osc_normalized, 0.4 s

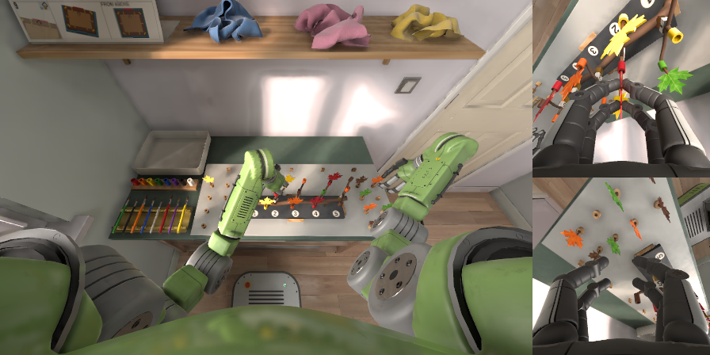R 488 -505 1024, 13 17 -98, -81 59 0, 34, tips 19 -25 146, 18 25 147, -18 25 146, -18 -25 146. L 461 -45 1048, 29 -25 -93, 65 76 -1, 0, tips 19 6 146, 18 -7 146, -18 -6 147, -18 6 147. Base. Head 0 57. Camera 104 -2 1660, 54 0 -84, 0 -100 0

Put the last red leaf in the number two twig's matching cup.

[0.000, 0.000, 0.000, 0.000, 0.000, 0.000, 0.46, 0.000, 0.000, 0.000, 0.000, 0.000, 0.000, 0.000, 0.000, 0.000, 0.000, 0.000, 0.000, -0.006, 0.010, -0.066, -0.032, -0.033, -0.002, 1.00, 0.000, 0.000, 0.000, 0.000, 0.000, 0.000, 0.000, 0.000, 0.000, 0.000, -0.001, 0.006, 0.000, 0.000, 0.000, 0.000, 0.000]
